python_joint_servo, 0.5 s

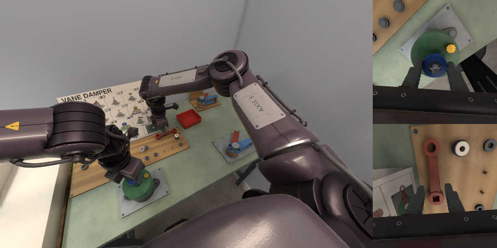R joints 105 13 -125 69 -65 25 56, 589 -113 47, 0 0 -100, -100 -1 0, 35. L joints 125 24 -111 126 -66 22 -34, 351 58 139, 0 0 -100, -70 -72 0, 43. Torso joints 728. Base. Camera 129 -35 571, 62 -30 -73, -44 -90 0
right.servo_j([1.836, 0.219, -2.185, 1.198, -1.138, 0.434, 0.979])
right.gripper.move(0.035)
left.servo_j([2.184, 0.425, -1.942, 2.200, -1.160, 0.389, -0.593])
left.gripper.move(0.043)
torso.move(0.728)
base.move(0.000, 0.000, 0.000)

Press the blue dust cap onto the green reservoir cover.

left.servo_j([2.156, 0.417, -1.961, 2.198, -1.147, 0.351, -0.592])
left.gripper.move(0.033)
